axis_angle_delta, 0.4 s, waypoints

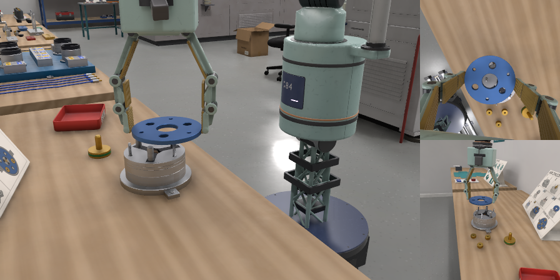R 818 476 983, 0 0 -100, 86 -51 0, 127. Camera 1084 1135 1231, -44 -82 -37, -88 48 -1

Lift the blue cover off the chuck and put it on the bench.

position: -2.1 10.2 -1.0; rotation: 0.40 -0.85 0.34 0.4; gripper: 11.9
